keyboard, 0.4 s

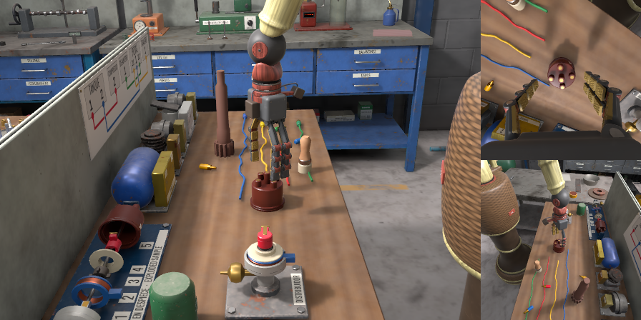R 46 487 1046, -1 100 1, 47 1 -88, 102. Camera 1391, -1 41 91, 100 3 0

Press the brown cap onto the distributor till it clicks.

> a1 f54 w1 x13
